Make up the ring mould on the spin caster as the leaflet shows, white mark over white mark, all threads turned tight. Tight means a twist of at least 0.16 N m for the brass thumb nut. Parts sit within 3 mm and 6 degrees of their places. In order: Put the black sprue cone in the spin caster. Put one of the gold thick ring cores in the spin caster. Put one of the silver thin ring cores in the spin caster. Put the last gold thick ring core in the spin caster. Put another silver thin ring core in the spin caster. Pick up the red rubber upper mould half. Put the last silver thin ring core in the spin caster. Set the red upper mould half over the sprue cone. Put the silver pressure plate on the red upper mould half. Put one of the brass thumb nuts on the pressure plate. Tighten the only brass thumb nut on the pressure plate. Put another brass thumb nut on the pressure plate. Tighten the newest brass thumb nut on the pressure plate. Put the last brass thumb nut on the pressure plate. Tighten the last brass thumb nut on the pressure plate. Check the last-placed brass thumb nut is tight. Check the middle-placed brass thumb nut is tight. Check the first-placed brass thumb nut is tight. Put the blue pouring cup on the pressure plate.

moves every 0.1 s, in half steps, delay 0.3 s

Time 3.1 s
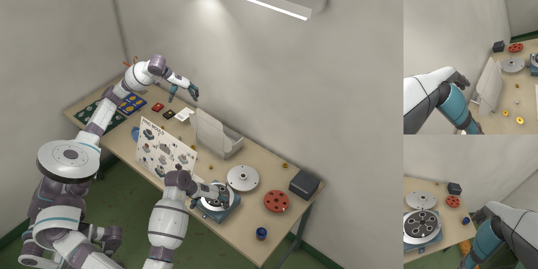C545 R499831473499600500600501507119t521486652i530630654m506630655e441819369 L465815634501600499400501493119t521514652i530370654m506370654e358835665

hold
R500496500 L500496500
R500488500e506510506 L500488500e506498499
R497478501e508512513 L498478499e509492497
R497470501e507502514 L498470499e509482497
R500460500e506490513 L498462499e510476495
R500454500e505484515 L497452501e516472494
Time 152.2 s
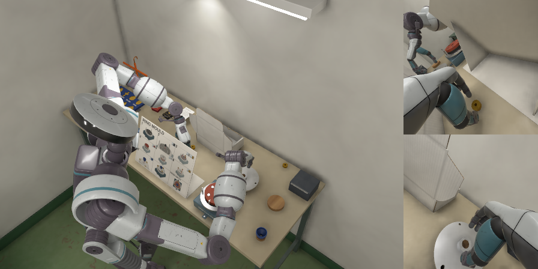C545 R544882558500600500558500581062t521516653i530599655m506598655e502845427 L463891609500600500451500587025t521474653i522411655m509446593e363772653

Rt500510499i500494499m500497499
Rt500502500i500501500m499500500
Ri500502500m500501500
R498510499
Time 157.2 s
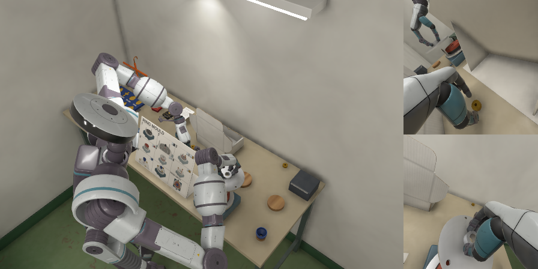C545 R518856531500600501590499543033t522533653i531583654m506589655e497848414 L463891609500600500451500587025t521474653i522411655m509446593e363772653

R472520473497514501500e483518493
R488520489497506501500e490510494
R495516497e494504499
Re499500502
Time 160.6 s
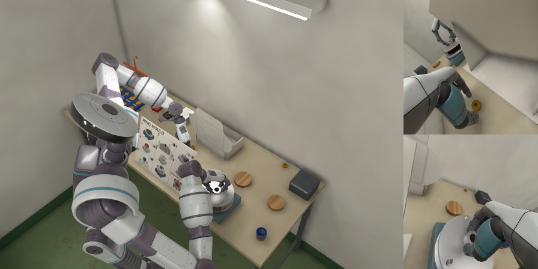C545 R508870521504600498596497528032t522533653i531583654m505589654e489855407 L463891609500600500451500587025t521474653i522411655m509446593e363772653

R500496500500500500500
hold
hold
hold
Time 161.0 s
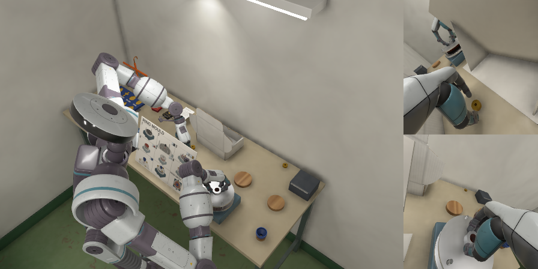C545 R508870521503600498596498528032t522533653i531583654m505589654e489855407 L463891609500600500451500587025t521474653i522411655m509446593e363772653

R500500500t501519495i499487496m501492498
R500502500t500507499i499496499m500497499
R500504500t500499500i500501500m500501500
hold
R498506499499500497500t500499500i500501500m500501500
Rt500499500m500501500
Rt500497500i500503500m500503500
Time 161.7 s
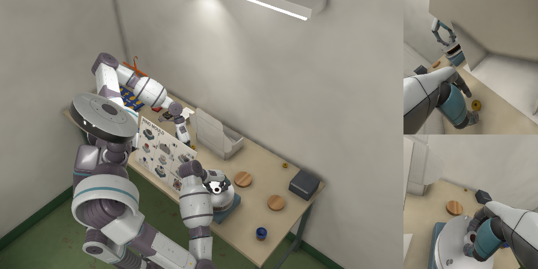C545 R508870521503600498596497528035t521532653i531585655m505590654e489855407 L463891609500600500451500587025t521474653i522411655m509446593e363772653

Rt500490500i500508500m500507500
Rt500487501i500510500m500507500
Rt500486501i499506500m500503500
Rt500488501
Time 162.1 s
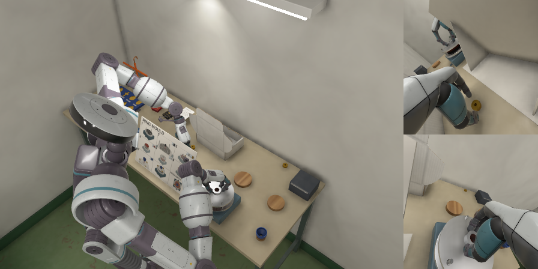C545 R508870521504600498596497528044t521529652i531591655m505596655e489855407 L463891609500600500451500587025t521474653i522411655m509446593e363772653

Rt500490501m500498500
Rt500492500m500497500
R498506499
Rt500495500
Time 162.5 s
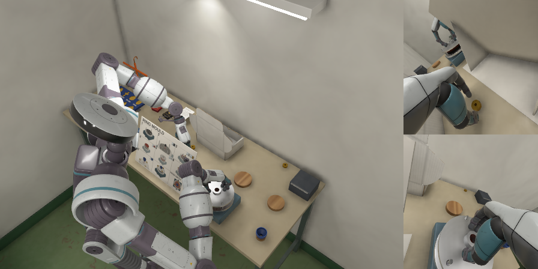C545 R508869521504600498596497528055t521521653i530595655m505597655e489855407 L463891609500600500451500587025t521474653i522411655m509446593e363772653

hold
Rt500498501
R500504500t500499501
R500502500
R500488500499500502500t500500501
R500472500497500505500t500501500
R500466500t500503500
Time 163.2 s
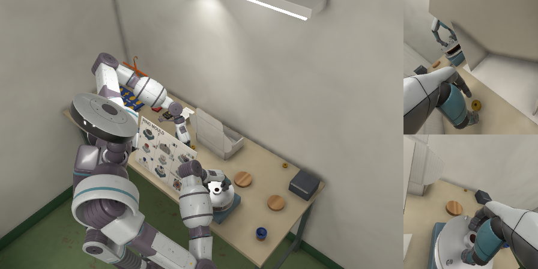C545 R508869521504600498596497528056t521518654i530595655m505595654e489855407 L463891609500600500451500587025t521474653i522411655m509446593e363772653

R500472500t500504499
R500484500
hold
hold
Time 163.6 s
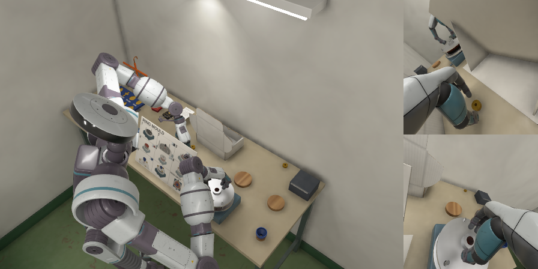C545 R508863521501600497596499528054t521520654i530595655m505595654e491854410 L463891609500600500451500587025t521474653i522411655m509446593e363772653

hold
R500500500
Rt500496501i499505501m501495498
Rt500485502i497516502m501476484
Rt500475501i494527500m502467465
Rt500472498i493526497m502470448
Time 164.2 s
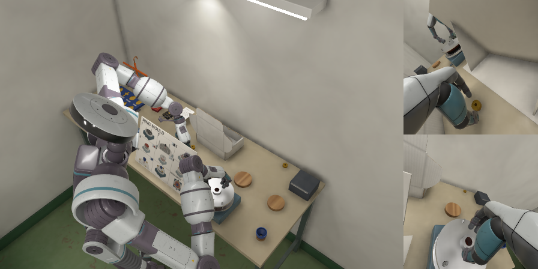C545 R508863521502600497596499528053t521521653i530596655m506593654e491853410 L463891609500600500451500587025t521474653i522411655m509446593e363772653

Rt500480497i495517496m502485463
Rm501495482
Rm500499492
Rm500500494
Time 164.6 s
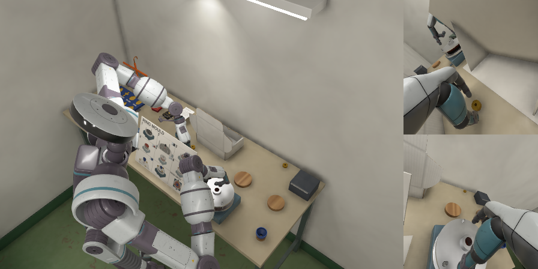C545 R508863521502600497596499528081t521490653i522627654m508555602e491853410 L463891609500600500451500587025t521474653i522411655m509446593e363772653

R502500501t500505501i500498500
R515496511502504501500t500509501i500495501e509494512
R531492527503510502500t500511501i500493502e514492528
R552494546503518502500t500511500i500492501
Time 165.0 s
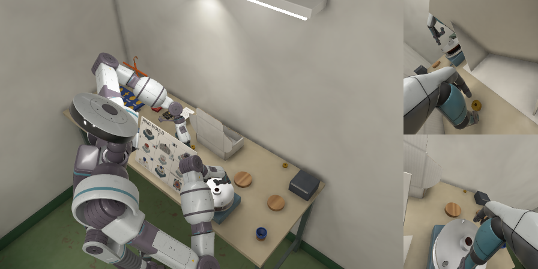C545 R508863521502600497596499528083t521488652i522628653m508554593e491853410 L463891609500600500451500587025t521474653i522411655m509446593e363772653

R568500559504522500500t500510500i500490501
R577508567504522500500t500510500i500490500
R583512568504522500500t500510500i500490500e516490569
R587518565505516498500t500511500i500490500e518486558
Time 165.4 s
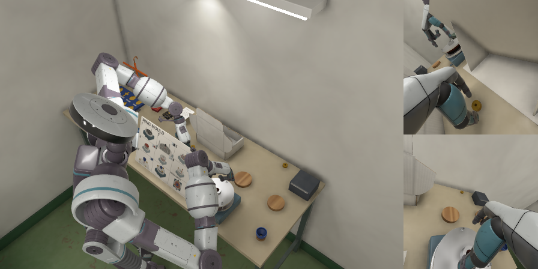C545 R518862530500600499599500517063t522503653i522617655m508554593e494852421 L463891609500600500451500587025t521474653i522411655m509446593e363772653

R590522560506508497500t500511500i500490500e515486547
R590528556506502497500t500510500i500489500e512486536
R592530552506496497500t500509500i500489500e510484531
R592536548506490497500t500507500i500489500e511484525
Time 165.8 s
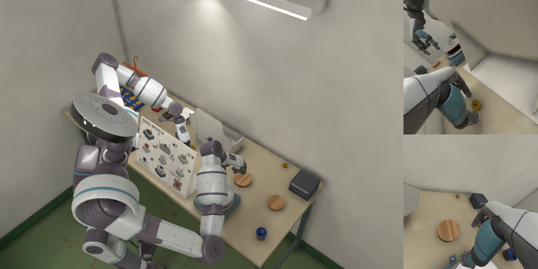C545 R536866544499600502600501505043t522516653i522604655m508554593e498850434 L463891609500600500451500587025t521474653i522411655m509446593e363772653

R593538546508488498500t500501500i500496500e512484523
R594538544508486498500t500511498i501488498m500500497e511484525
R594538544508486498500t499500500i500498500m500500501e511482529
R596536545510488499500t500501500i500497500m500500501e512478536
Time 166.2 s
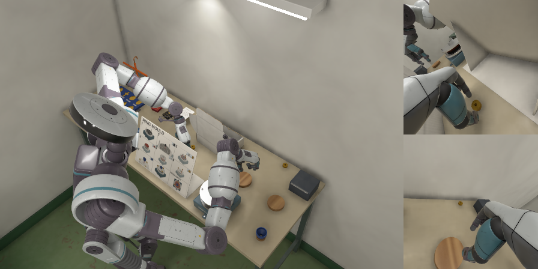C545 R556873555498600505599501511028t522525653i522592655m508554593e501846441 L463891609500600500451500587025t521474653i522411655m509446593e363772653

R596534545510492499500t500497501i499503501e515472543
R596532545508494498500e530446545
R593530546508498498500i500501500e541422546
R593522543510502499500e538412554
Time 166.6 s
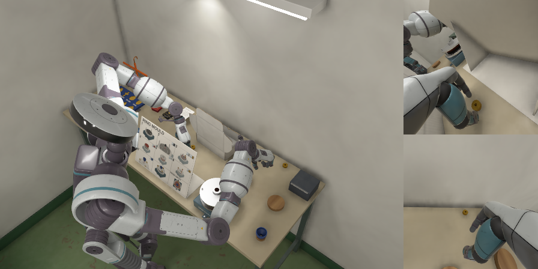C545 R576881565497599509598502519024t521527653i522588655m508554593e504840451 L463891609500600500451500587025t521474653i522411655m509446593e363772653

R587522540510504499500e526416568
R575520533508504498500e512430571
R560518527505504498500e502446570
R537522516505504498500e496470551
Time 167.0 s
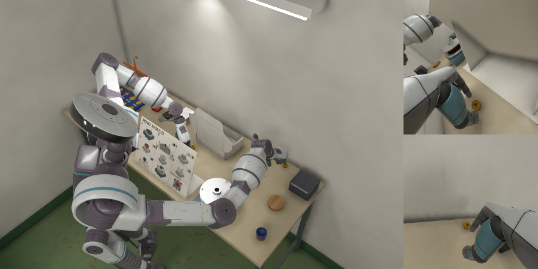C545 R596887575496599514598502519025t521526653i522589655m508554593e511822464 L463891609500600500451500587025t521474653i522411655m509446593e363772653

R518522505e495490525
R507514499e498498508
hold
hold
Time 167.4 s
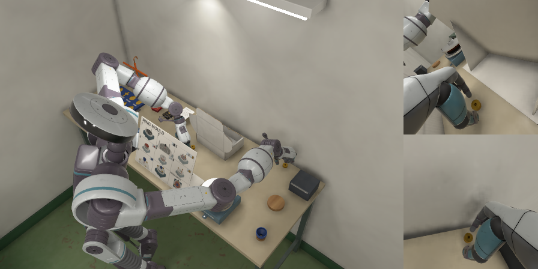C545 R605891579496598517599501517025t521526653i522589655m508554593e510814476 L463891610500600500451500587025t521474653i522411655m509446593e363772653

hold
hold
hold
R511506501
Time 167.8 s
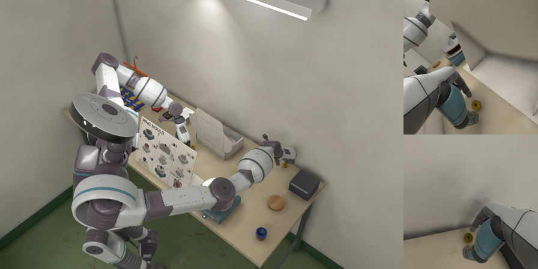C545 R605892579497598518599500517025t521526653i522589655m508554593e510814476 L463891609500600500451500587025t521474653i522411655m509446593e363772653

R519514504498500499500
R513522505
R504526505
R502524501
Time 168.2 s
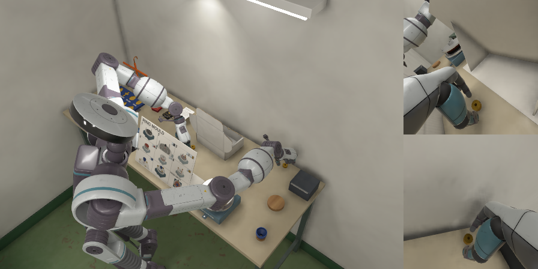C545 R607894579497598517599500517025t521526653i522589655m508554593e509814480 L463891609500600500451500587025t521474653i522411655m509446593e363772653

R501516503
R500508500
R500504500
hold
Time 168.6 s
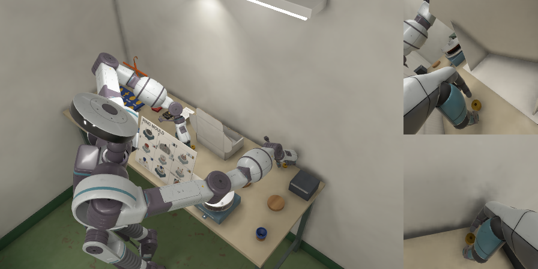C545 R607899580497599517599500517025t521526653i522589655m508554593e506814486 L463891609500600500451500587025t521474653i522411655m509446593e363772653

Rt500503500i500498500
Rt500506500i500495500
hold
Rt500506500i501495500
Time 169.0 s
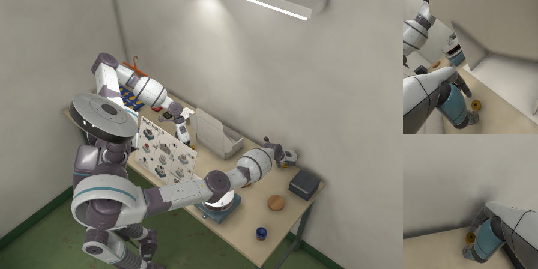C545 R607899580497599517599500517025t521527653i522589655m508554593e505814486 L463891609500600500451500587025t521474653i522411655m509446593e363772653

Rt500506500i501495500
Rt500506500i501495500
Rt499506499i500495500
Rt499507499i500495500
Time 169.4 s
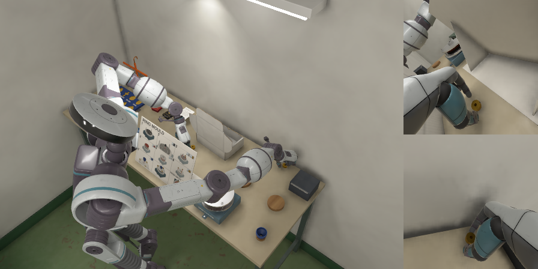C545 R607899580497599517599500517017t522531654i523583655m508554593e505814486 L463891609500600500451500587025t521474653i522411655m509446593e363772653

Rt500504499i500497499
Rt501509498i501492498m500500498
Rt501515496i502487496m500499496
Rt501517495i502485495
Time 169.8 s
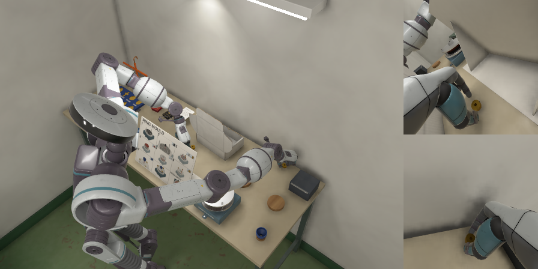C545 R607899580497599517599500517012t521534654i523580655m508554593e505814486 L463891609500600500451500587025t521474653i522411655m509446593e363772653

Ri502485496m500500496
Rt502516496m500500496
Rm500500496
Rm500500496
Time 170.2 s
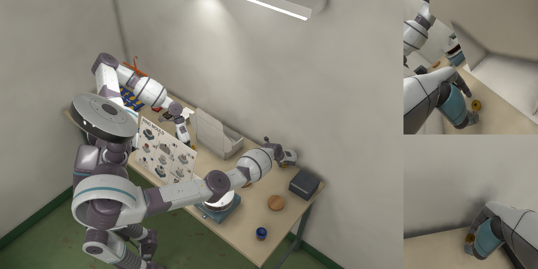C545 R607899580497599517599500517010t521536653i523579655m508554588e505815486 L463891609500600500451500587025t521474653i522411655m509446593e363772653

hold
Rm500500496
hold
Rm500501497
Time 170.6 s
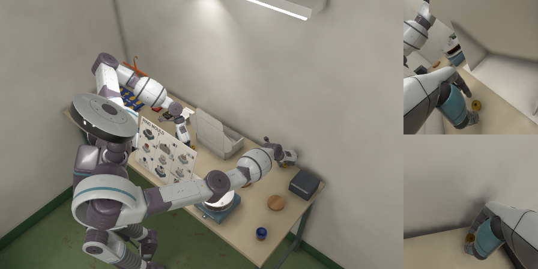C545 R607899580497599517599500517010t521536653i523579655m509554583e505815486 L463891609500600500451500587025t521474653i522411655m509446593e363772653

hold
R500500500
R500482500m500501499
R495460497t502513497i502487496
